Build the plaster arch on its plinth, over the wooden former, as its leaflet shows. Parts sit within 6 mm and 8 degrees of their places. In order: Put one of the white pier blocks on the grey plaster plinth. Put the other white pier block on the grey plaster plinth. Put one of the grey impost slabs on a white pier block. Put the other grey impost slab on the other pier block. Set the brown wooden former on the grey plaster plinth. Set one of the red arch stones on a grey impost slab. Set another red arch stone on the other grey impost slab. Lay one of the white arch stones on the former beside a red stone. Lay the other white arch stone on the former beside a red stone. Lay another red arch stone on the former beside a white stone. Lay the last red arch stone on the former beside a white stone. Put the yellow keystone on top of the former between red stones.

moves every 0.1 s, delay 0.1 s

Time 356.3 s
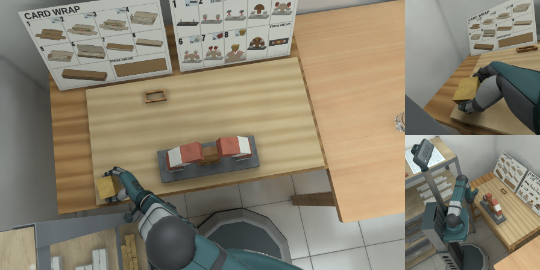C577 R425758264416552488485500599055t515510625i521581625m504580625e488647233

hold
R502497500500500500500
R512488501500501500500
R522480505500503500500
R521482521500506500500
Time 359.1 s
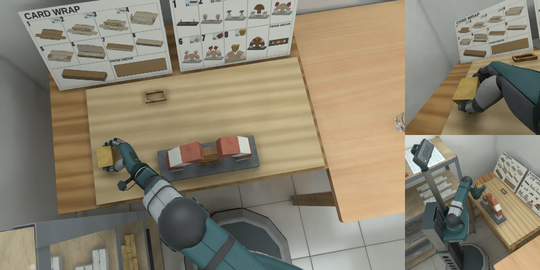C577 R422758289417556497495499600055t515510625i521581625m504579626e493650242

R498498501501496489500t499507499i500499500m500495499
R498498500501496490500t499506500i500499500
R499498500500497493500t499505500i500501500
Rm500496499
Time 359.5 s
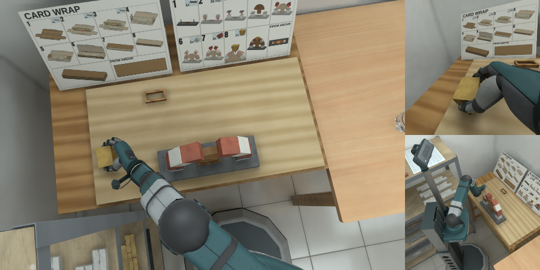C577 R422758289426567493490499599056t515509624i521582625m504579626e494646241

R501499500t500504500
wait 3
R500500500t500502500m500498500
Rt500501500m500500501
Rt500498500i500502500m500502500
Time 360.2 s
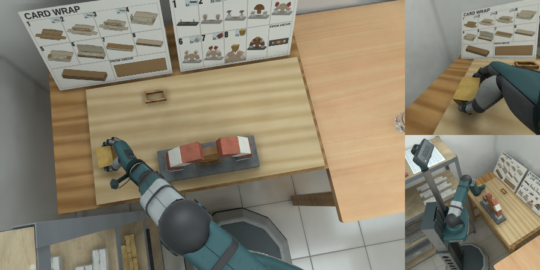C577 R422758289426567493489499599057t514509624i521582625m504580627e494646241

Rt500496500i500505500m500504500
Rt500489500i500511500m500515499
Rt500487500i500513500m500517499
Rt501492500i500509500m500513499
hold
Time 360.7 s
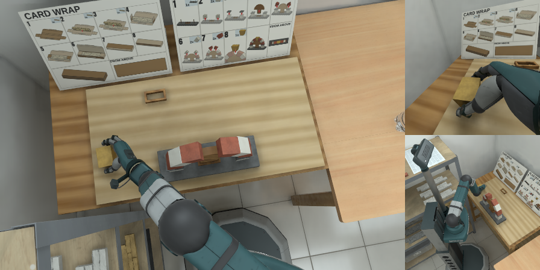C577 R422758289426567493489499599082t514497625i521594626m504594626e494646241

hold
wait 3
R500486500501499499500t500504500i500495500m500495500
R500474500502498497500
R498476500506491488500t500504500
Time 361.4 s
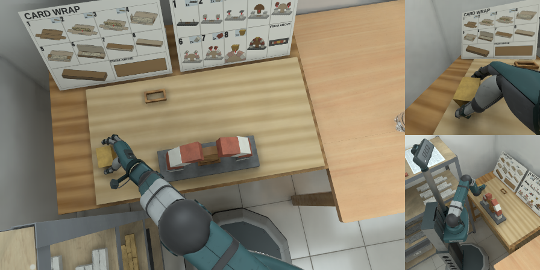C577 R422756289427568493489499599083t515497625i521595626m504596625e495644240

R497485500511484478500t500504500i500496500m500495500
R496490500513479474500t500504500
R496492500513477474500m500499500
R496493499514476475500t500515500i500490500m500495500
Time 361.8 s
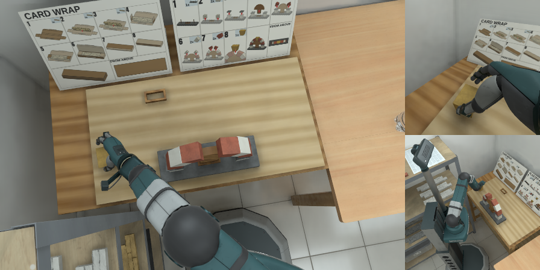C577 R422749289453588491464490593071t516503625i521589625m504589625e498634237

R496493499515474477500t500504500i500497500m500498500
R497494498516473479500t500513500i500492500m500494500
R497494498517473482500t500494500i500505500m500502500
R498494497519472484500m500502500
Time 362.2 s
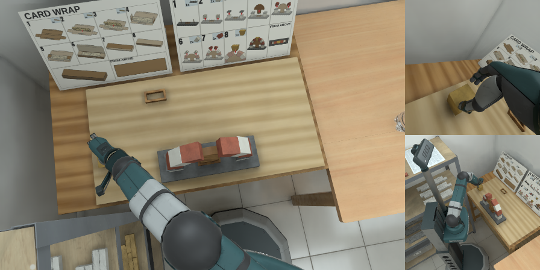C577 R422748289483599499432489573058t515512625i521583626m504587625e498632236

R498495497520472486500
R499496496522473488500
R500497496523474490500
R500497495525474491500
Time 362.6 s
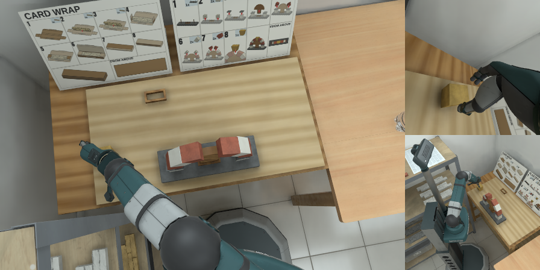C577 R421745289499597525407490536067t515506625i521588626m504588625e497631234

R500497494526475492500
R500500494525478494500
R501503494523481495500
R501508495517487496500
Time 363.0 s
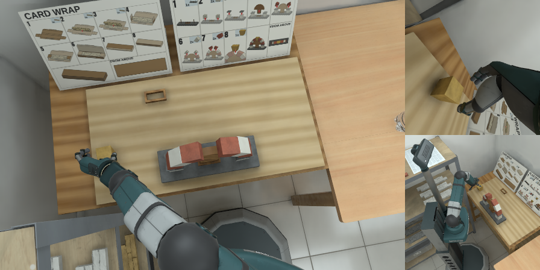C577 R421744288493579561400496494067t515506625i521588626m504588625e496630231

R500510497510493498500
R501508499
hold
R500500500500500500500
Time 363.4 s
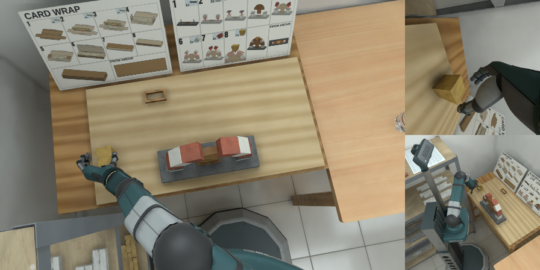C577 R421747287489571570401500484067t515506625i521588626m504588625e494632231

hold
R500501500t500503500i500496500m500495500
R501509500
R501518501501500500500i500496500m500495500
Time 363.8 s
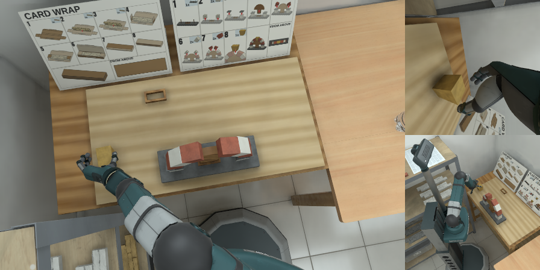C577 R421747287489570570401500484064t516507625i521586626m504586625e494634232

R500522501t500503500i500496500m500495500
R500522500i500496500m500495500
R501517499t499503500i500495500m500495500
R501512499t499503500i500495500m500495500
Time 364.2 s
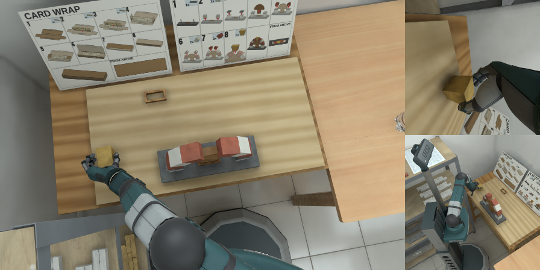C577 R421756287488570570401500484057t516510625i521582626m504581626e492639233

Rt500503500i500495500m500495500
R500502500t500504500i500495500m500499500
Rt500504500i500495500m500501500
Rt500499500i500494500
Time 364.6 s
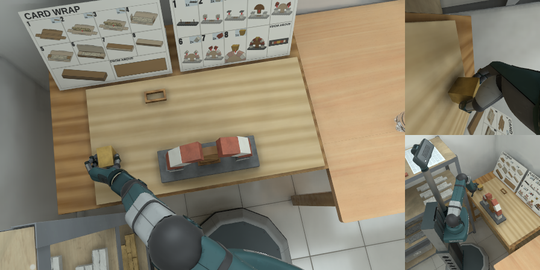C577 R421759287488570571401500484049t515513625i521575626m504578626e491642234

Rt500502499i500498499m500497499
R500500500499501500500
R499499501492505499500
R499497502484510498500t501504500i500499500
R498496503479514499500
